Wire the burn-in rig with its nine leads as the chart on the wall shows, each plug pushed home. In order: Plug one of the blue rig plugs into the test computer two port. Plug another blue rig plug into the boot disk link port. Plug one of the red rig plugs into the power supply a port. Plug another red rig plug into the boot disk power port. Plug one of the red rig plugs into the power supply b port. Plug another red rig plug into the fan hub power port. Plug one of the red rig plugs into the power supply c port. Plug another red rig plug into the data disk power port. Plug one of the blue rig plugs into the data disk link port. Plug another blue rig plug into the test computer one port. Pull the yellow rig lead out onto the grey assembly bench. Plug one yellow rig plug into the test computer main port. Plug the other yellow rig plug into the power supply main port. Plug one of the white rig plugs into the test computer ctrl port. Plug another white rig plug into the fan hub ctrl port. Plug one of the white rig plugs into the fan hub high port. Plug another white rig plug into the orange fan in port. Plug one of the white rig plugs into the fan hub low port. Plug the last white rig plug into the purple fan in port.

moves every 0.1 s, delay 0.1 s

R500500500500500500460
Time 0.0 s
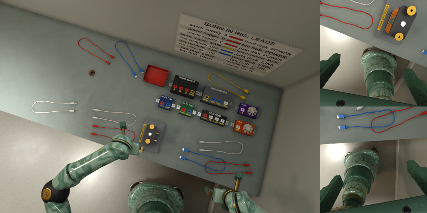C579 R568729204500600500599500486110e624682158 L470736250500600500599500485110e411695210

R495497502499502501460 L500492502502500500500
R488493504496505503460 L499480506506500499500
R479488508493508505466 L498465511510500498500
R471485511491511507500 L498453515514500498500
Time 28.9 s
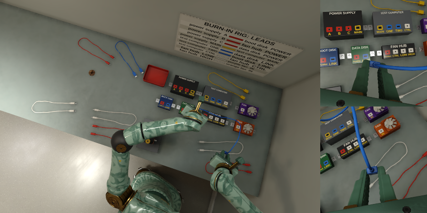C579 R579747245532582547583500444016e608713160 L546748296525589537583500444016e467710255

B517481574
B515482567
B513484557
B510487546
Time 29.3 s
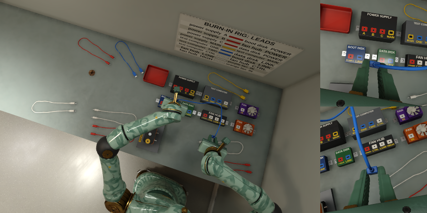C579 R565747262522582552593500462016e610713186 L523748305517589541593500462016e453710249

B507491532
B503496517
hold
hold
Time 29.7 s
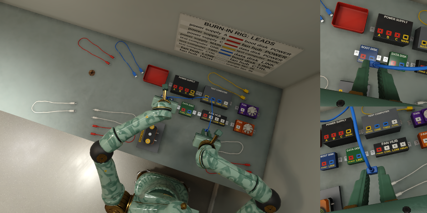C579 R559747268517582554595500470016e610713198 L513748307513589543595500470016e447710245

hold
hold
hold
hold
L500511499
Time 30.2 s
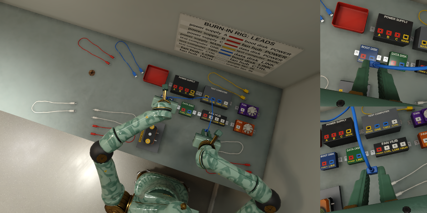C579 R559747268517582554595500470016e610713198 L513748307513589543595500470016e447710245

L501524499
L501538499
L502546499
L502550499500501499500
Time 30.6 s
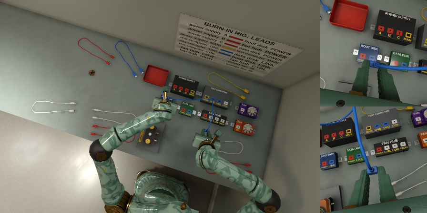C579 R559747268517582554595500470016e610713198 L514757307513589543595501470016e445713247

L502551499
L502551499e499517510
L502550499500501500500
L501541499
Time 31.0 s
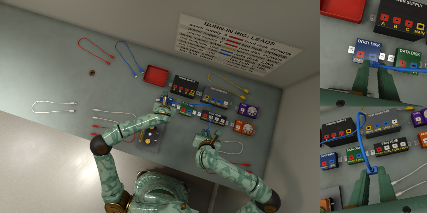C579 R559747268517582554595500470016e610713198 L515778308514589543595500469016e443721251

L500531499
L500516499
hold
hold
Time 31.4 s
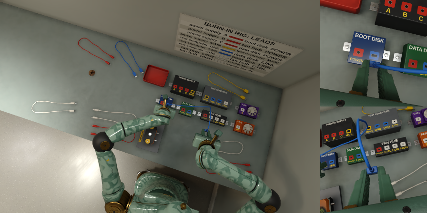C579 R559747268517582554595500470016e610713198 L515792308514589543595500468016e444726254

hold
hold
hold
L503508507500499500500
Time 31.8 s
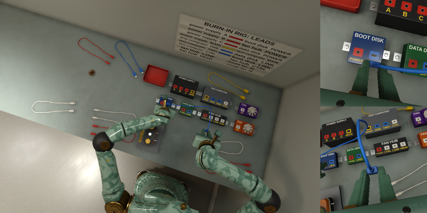C579 R559747268517582554595500470016e610713198 L515792307514589543595500468016e444726254

L506516514
L506520513
L504516506
L501509501
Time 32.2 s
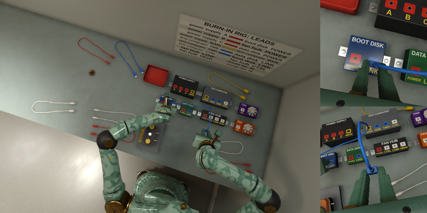C579 R559747268517582554595500470016e610713198 L517797312513590542595500469016e447730256

hold
hold
hold
L500501499
L501502499
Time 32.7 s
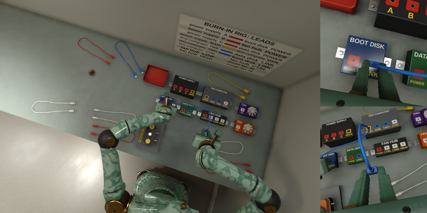C579 R559747268517582554595500470016e610713198 L517800312514589543595500469016e448732257

L501504499
L500505499
L499508499
L499510500500500501500
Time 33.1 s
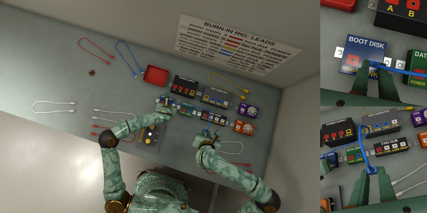C579 R559747267517582554595500470016e610713198 L517801312514589543595500469016e448732257

L500510500
hold
L500508500499500500500
hold
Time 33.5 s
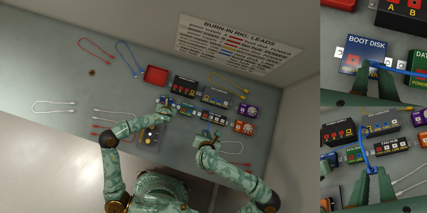C579 R559747267517582554595500470016e610713198 L517802312513589544595501469016e448733257

hold
L500508500
L500509501
L500512501
L501515501
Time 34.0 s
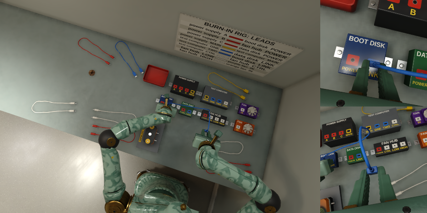C579 R559747267517582554595500470016e610713198 L517802312513589544595501469016e448733258

L501515502
hold
hold
hold
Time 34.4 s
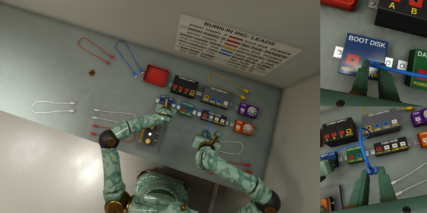C579 R558747267517582554595500470016e610713198 L517803312513588545595501470016e448734258

L500514502
L500516502
hold
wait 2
L500508500
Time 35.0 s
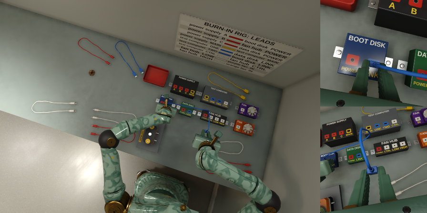C579 R558747267517582554595500470016e610713198 L517803312514588545595501470016e448734258

L500501499498500501510
L500499498
hold
hold
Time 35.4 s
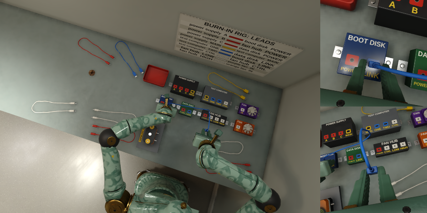C579 R559747268517582554595500470016e610713198 L517803312513589544595501469026e448733258

hold
hold
hold
hold
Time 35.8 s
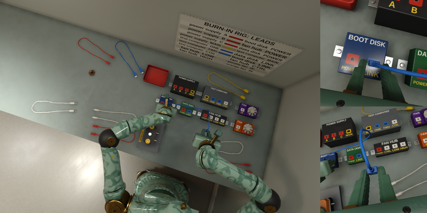C579 R559747268517582554595500470016e610713198 L517803312513589543595501469026e448733258

R507502506 L498488495e498491497
R515506515 L497476491e494482492
R523509524 L495461488
R528512530 L493454488
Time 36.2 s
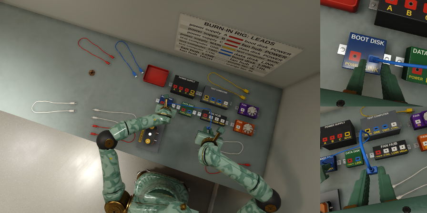C579 R562749271517582554595500470016e611714199 L516797309513589544595501469026e447729256

R531510533500500500500 L492447495502499499500
R531511532 L491446501504499499500
R531511532500500500500 L490446506505499499500
R530511532 L489446508505500499500
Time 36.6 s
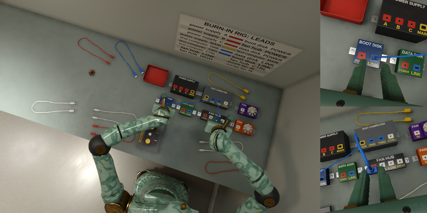C579 R575753285517583553595500470016e613720201 L513775308514587547595501470026e442720251

R526509527 L489446506505500498500
R520507520 L489447504505500498500e493483486
R510503510 L491455501504500498500
R503501503 L493466500503500499500
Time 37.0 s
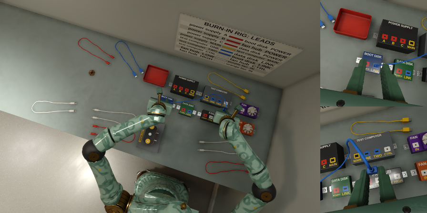C579 R585757296517583553595500470016e613725205 L508753310516583553595500470026e438714245

L496482500
L498493500501500500500
hold
hold
hold
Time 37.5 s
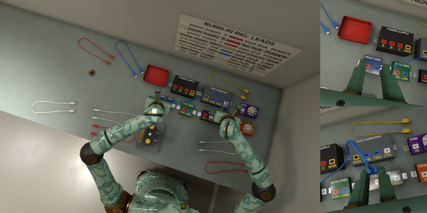C579 R585757296517583554595500470016e613726205 L507747310517582555595500470026e437711243

B501500498
B502500495
B503500495
hold
hold
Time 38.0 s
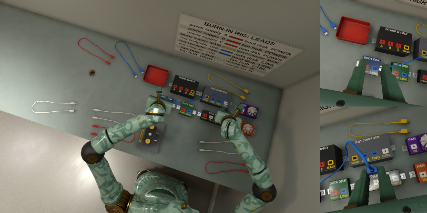C579 R587757296517583553595500469016e614726205 L509747311517582555595500469026e438711244

hold
hold
hold
hold
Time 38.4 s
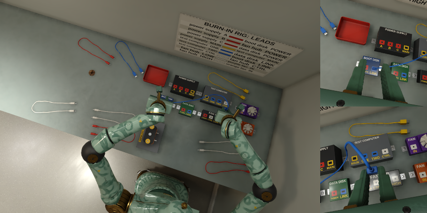C579 R587757296517583553595500469016e614726205 L509747311517582555595500469026e438711245

hold
R502508506
R505519515
R509532524
R511538529
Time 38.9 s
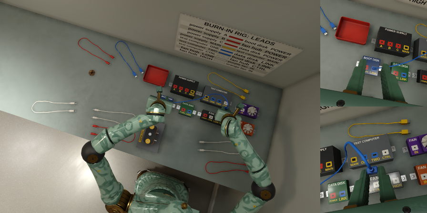C579 R588762300517583553595500469016e612730208 L509747311517582555595500469026e438711245

R511543529
R509544525
R505540516
R502531506
